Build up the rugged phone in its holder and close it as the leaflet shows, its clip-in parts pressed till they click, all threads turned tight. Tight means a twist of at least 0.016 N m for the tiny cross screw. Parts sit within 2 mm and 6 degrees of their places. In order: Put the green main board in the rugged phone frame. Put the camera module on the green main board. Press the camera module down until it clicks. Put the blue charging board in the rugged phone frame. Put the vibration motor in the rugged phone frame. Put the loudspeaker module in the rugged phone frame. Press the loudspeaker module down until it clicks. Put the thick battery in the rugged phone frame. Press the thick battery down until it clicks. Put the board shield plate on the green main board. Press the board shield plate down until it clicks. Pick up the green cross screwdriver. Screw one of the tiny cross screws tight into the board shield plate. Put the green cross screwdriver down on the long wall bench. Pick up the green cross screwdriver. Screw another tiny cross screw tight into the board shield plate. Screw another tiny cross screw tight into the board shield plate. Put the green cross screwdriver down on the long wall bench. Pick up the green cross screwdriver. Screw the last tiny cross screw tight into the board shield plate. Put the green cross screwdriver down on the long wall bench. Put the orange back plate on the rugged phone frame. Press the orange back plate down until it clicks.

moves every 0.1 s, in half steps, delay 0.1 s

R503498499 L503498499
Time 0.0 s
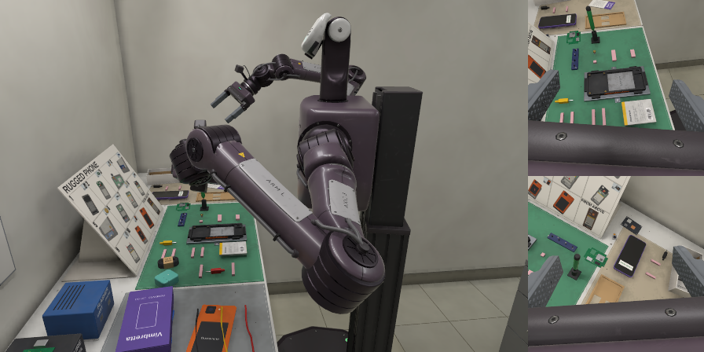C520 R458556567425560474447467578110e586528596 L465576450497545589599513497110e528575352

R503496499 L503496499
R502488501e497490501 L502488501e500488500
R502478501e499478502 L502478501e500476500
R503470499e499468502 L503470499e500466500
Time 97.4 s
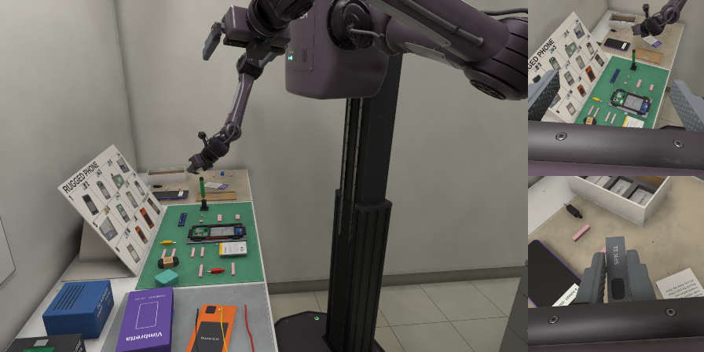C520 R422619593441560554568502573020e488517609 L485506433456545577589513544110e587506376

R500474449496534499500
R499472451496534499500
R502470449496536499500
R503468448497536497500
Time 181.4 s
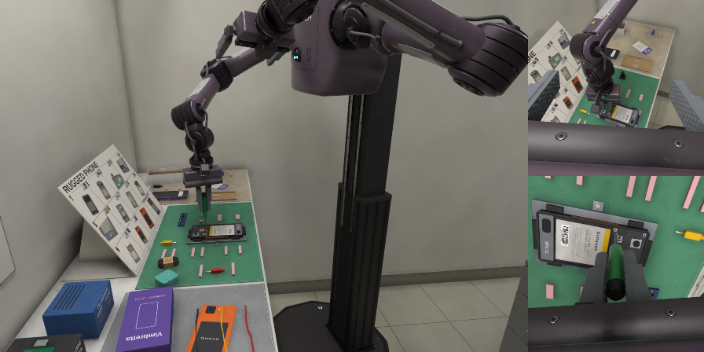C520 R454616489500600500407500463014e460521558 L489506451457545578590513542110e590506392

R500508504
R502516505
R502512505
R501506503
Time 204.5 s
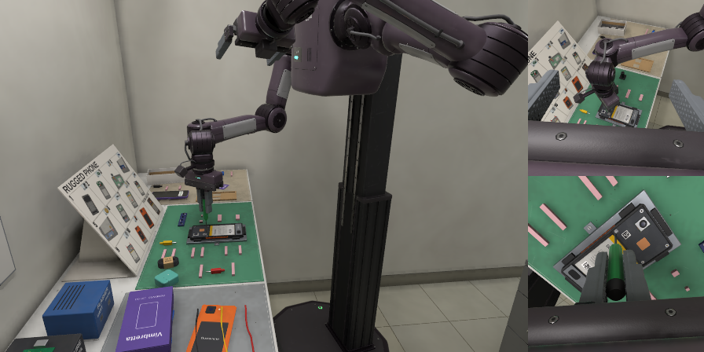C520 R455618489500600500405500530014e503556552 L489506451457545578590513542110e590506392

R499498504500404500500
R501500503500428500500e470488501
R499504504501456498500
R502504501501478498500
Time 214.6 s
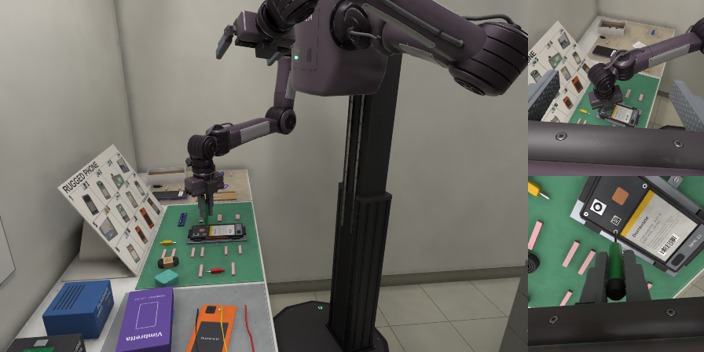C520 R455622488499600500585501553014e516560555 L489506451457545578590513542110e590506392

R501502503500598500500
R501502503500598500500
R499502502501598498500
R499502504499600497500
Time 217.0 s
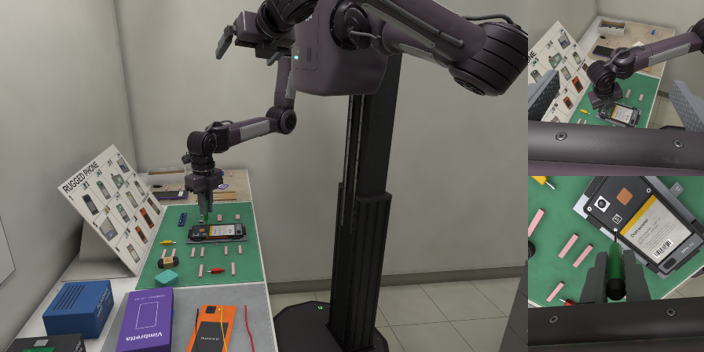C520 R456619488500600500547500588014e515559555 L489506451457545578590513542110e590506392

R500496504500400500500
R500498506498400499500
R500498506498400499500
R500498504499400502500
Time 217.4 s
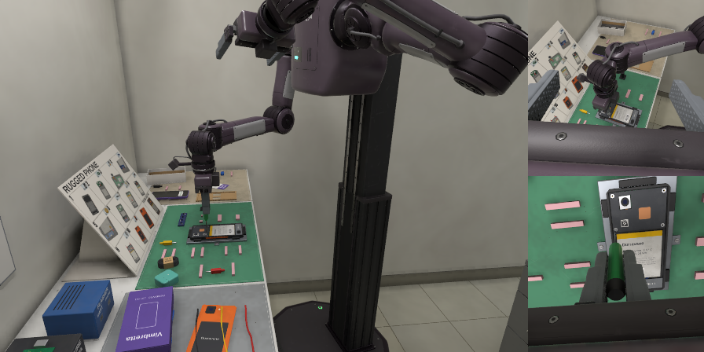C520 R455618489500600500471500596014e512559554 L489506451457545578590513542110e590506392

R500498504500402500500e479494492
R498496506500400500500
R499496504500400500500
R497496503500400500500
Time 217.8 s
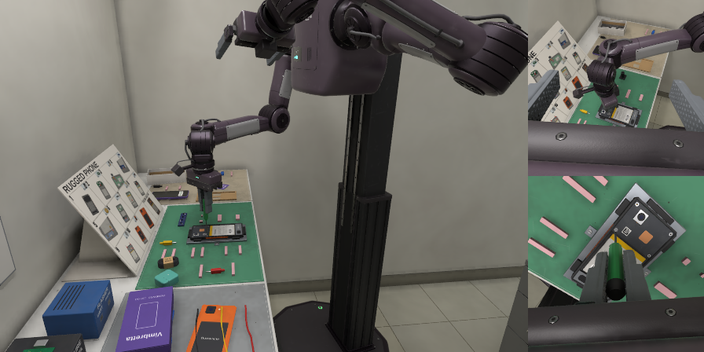C520 R455618489500600500412500548014e507557553 L489506451457545578590513542110e590506392

R499498502500400500500
R499498502500406500500e458486499
R499502504501430498500
R499506502501456498500
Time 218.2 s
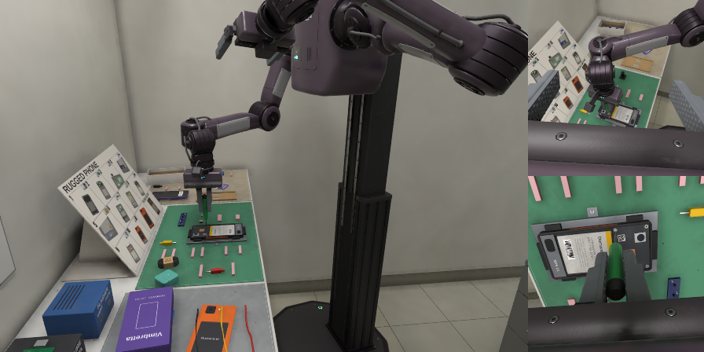C520 R454618489500600500403500477014e498554553 L489506451457545578590513542110e590506392

R501504503500478500500
hold
hold
hold
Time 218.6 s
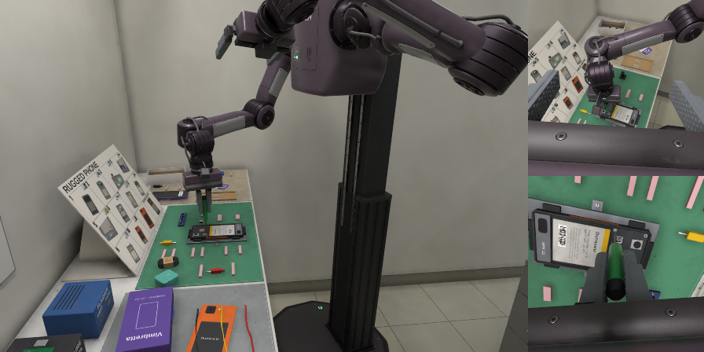C520 R454619489500600500407500463014e496554554 L489506451457545578590513541110e590506392

hold
R503478499501500503500e530506471
R502462501503502503500e558510447
R502472507504504501500e543506460
hold
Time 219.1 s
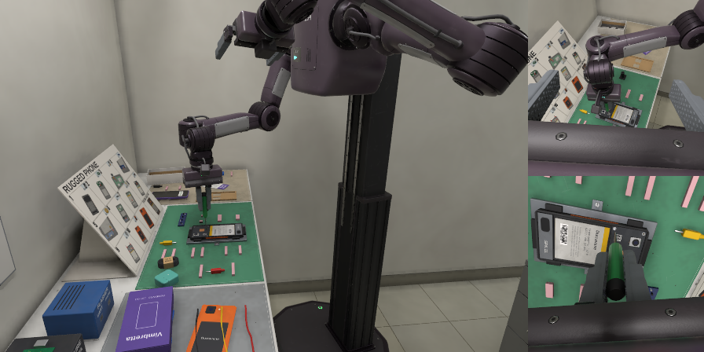C520 R454615489499600501407499463014e503555548 L489506451457545578590513541110e590506392

R500496504502502501500
hold
hold
hold
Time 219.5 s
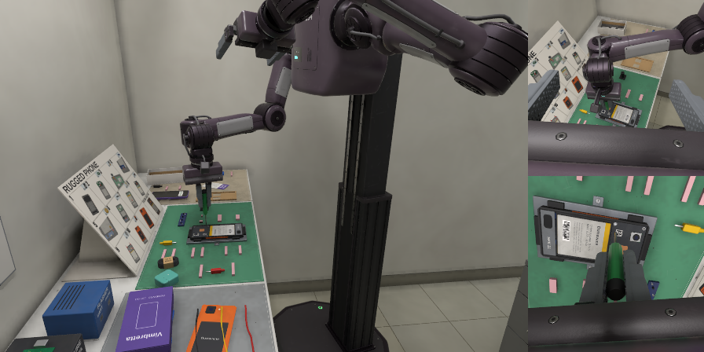C520 R454614490499600502406500465014e505555546 L489506451457545578590513542110e590506392

hold
hold
hold
R503498503
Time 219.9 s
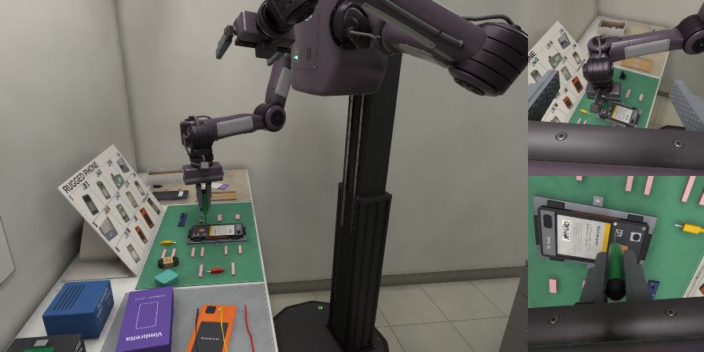C520 R454614490499600502406500465014e505555546 L489506451457545579590513542110e590506392

hold
hold
hold
R497498501496500505500
R498498499492500510500
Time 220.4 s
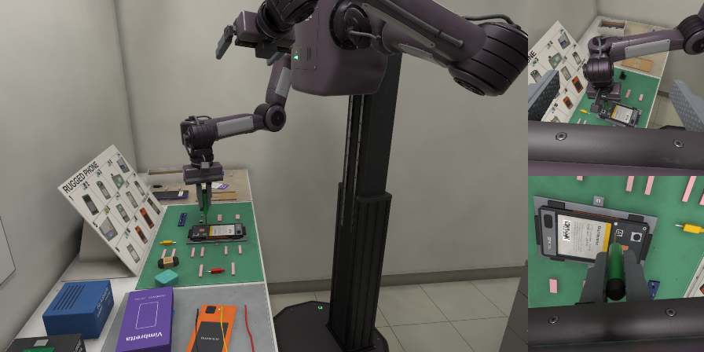C520 R454614489497600501406498465014e505556548 L489506451457545579590513542110e590506392

R497498501487500512500
R497498501484500513500
R499498502487500512500
R502498501490500509500
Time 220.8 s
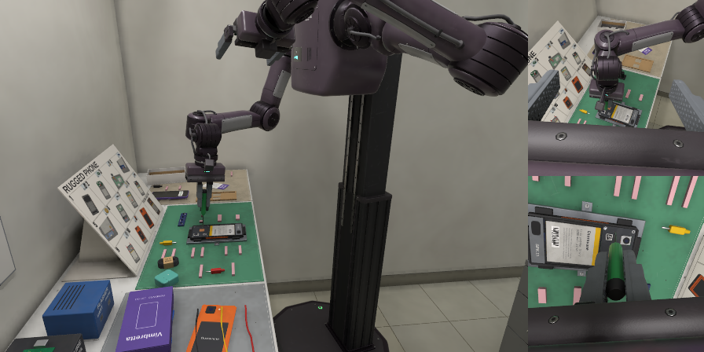C520 R453614489489599493407487465014e501556559 L489506451457545578590513541110e590506392

R503498499
hold
hold
hold
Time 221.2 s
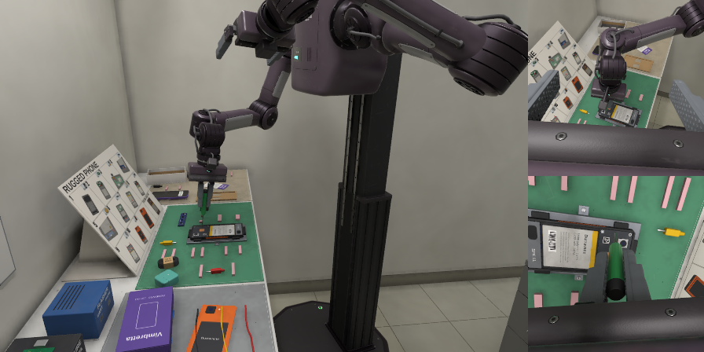C520 R454614489486599490407483466014e499556565 L489506451457545579590513542110e590506392

hold
hold
R500498504
hold
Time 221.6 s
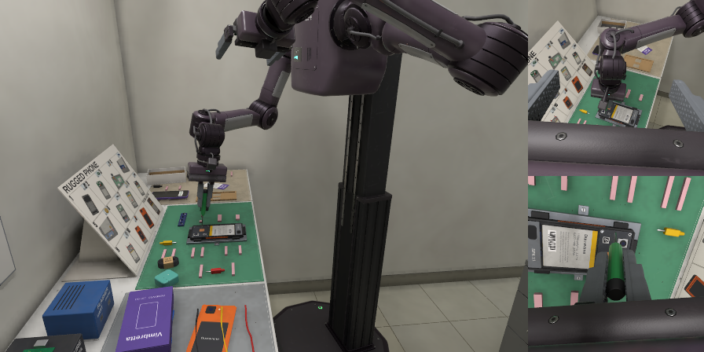C520 R453613489486599490407483466014e499556565 L489506451457545578590513542110e590506392

R500500504
hold
hold
hold
R500498500e477492504
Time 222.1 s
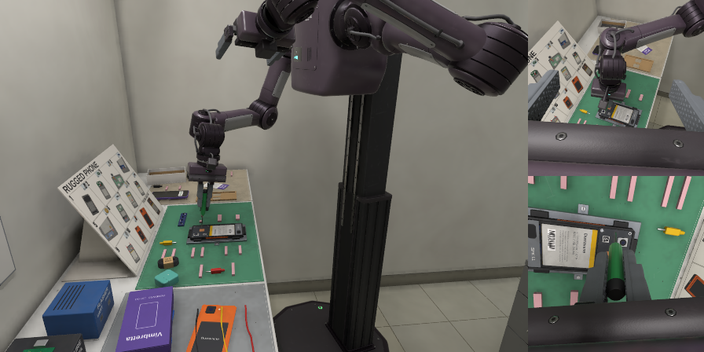C520 R453614489486599490407483466014e499556565 L489506451457545578590513542110e590506392

Re453480510
Re442474512
Re423462518
R500498506500500500500e432460515
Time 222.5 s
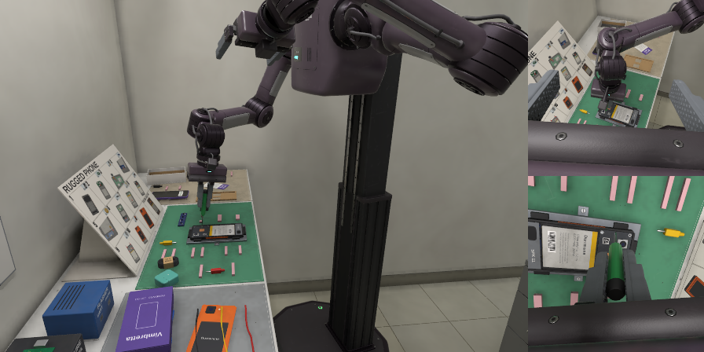C520 R453613489485598490408482466014e490552568 L489506451457545578590513542110e590506392

Re423450516
Re434452510
Re444454502
Re447452499
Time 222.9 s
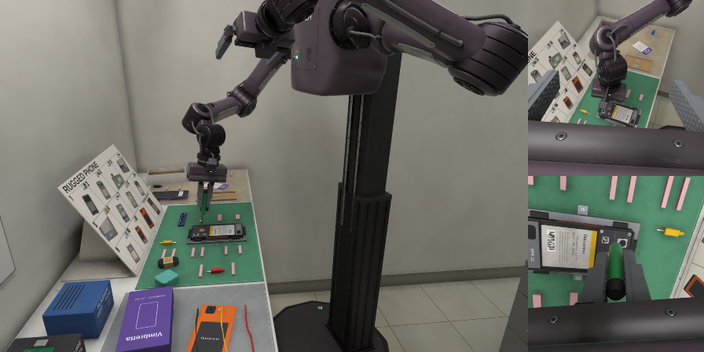C520 R453614489485598490408483466014e476541571 L489506451457545578590513542110e590506392

Re450450496
Re453448493
Re455446490
Re459444485
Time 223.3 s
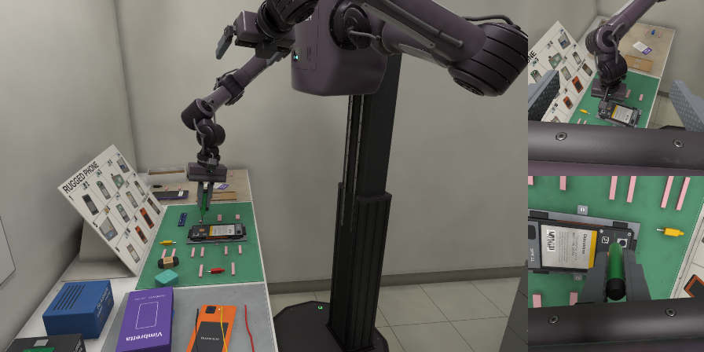C520 R453614489485598490408483466014e465530570 L489506451457545578590513542110e590506392

Re462442482
Re466442477
Re469442474
Re474444471
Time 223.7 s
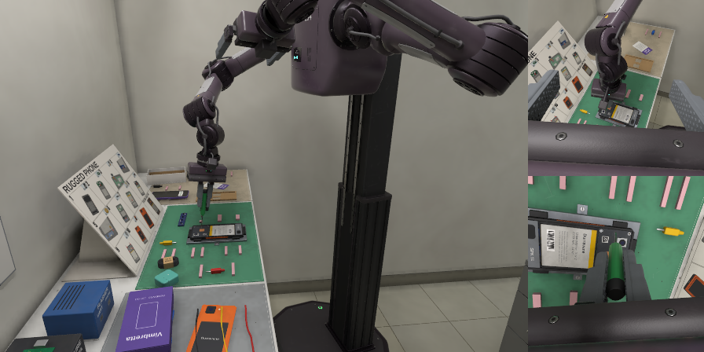C520 R453614489485598490408483466014e457517565 L489506451457545578590513542110e590506392

hold
Re496488492
hold
hold
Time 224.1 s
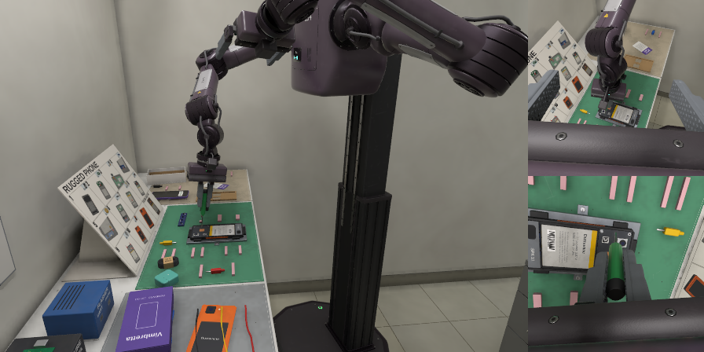C520 R453614489486598490408483466014e456512563 L489506451457545578590513542110e590506392

hold
R500498504
R502498507 B501501500
R505498510 B502503500
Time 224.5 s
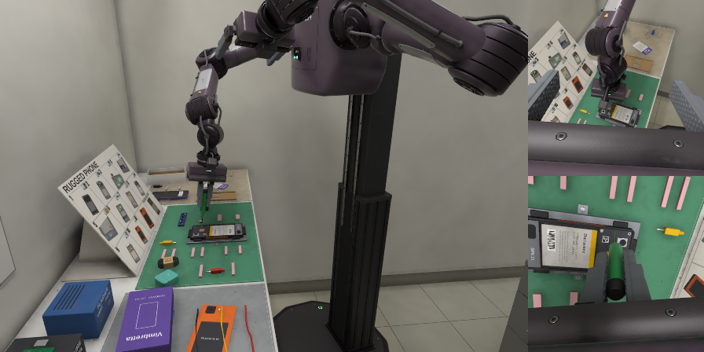C520 R453614489486598490408483466014e456512563 L489506451457545578590513542110e590506392

R506500513 B504505500
R507500515 B505506500
R506500517 B506507500
R509498522 B507509500
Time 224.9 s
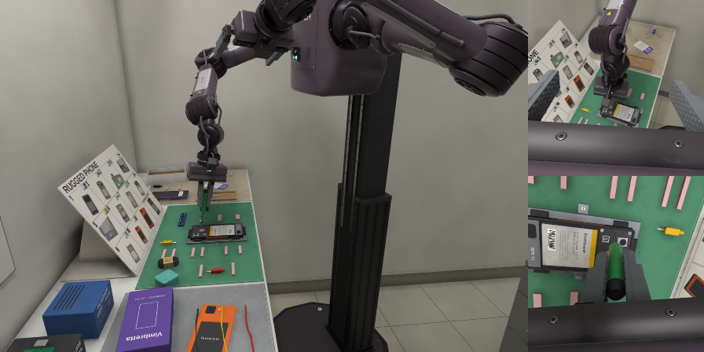C520 R453614489486598490408483466014e454512563 L488506448457545579590513542110e588506389

R511498528 B508510500
R511498528 B508510500
R510498529 B509511500
R511500532 B510512500
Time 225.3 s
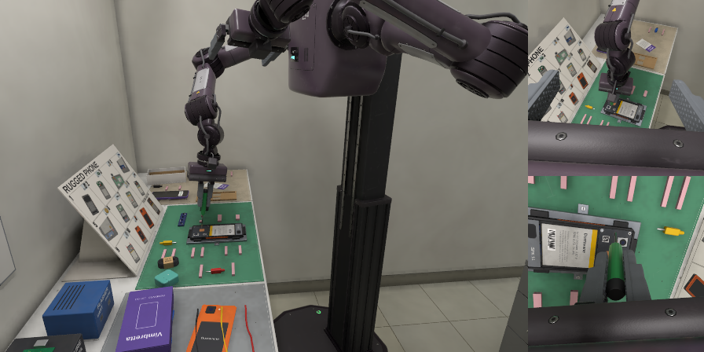C520 R453613489485598490408483466014e452512563 L486506442457545578590513542110e586506383

R512500530 B510512500
R510500529 B509512501
R510498531 B509512500
R512498530 B509511500
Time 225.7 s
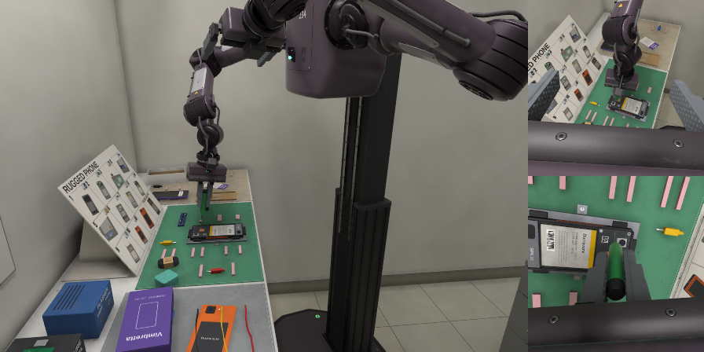C520 R453614489486598490408483466014e450511562 L484506435457545578590513542110e584506377

R511498528 B509510500
R510500525 B508509500
R508500524 B507509500
R508500520 B506508500
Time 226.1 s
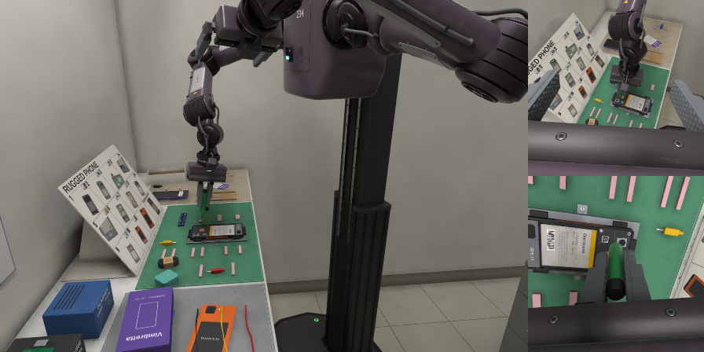C520 R453614489486598490408483466014e449510562 L482506431457545578590513542110e582506373

R507498515 B505506500
R506498513 B503504500
R505498510 B502502500
hold
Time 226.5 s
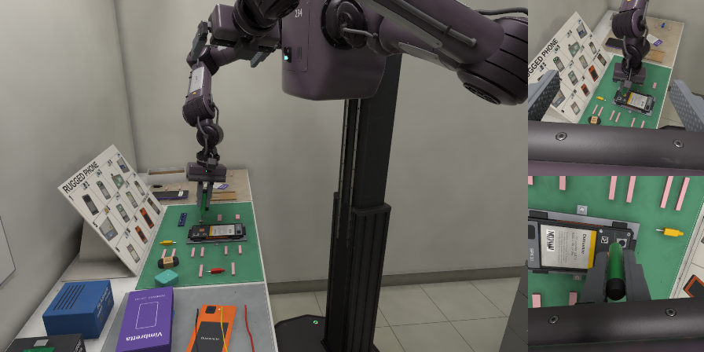C520 R453614489486598490408483466014e449510562 L481506428457545579590513542110e581506369

hold
hold
hold
hold
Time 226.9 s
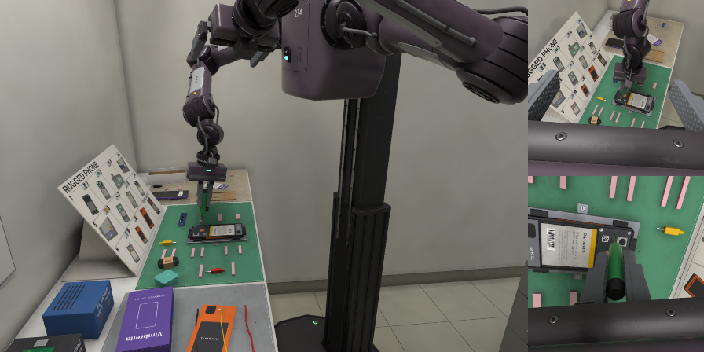C520 R453614489486598490408483466014e449510562 L481506428457545578590513542110e581506369

R496498499509498488500
R491500496517492477500
R500508500516480480500
R512518507509472488500
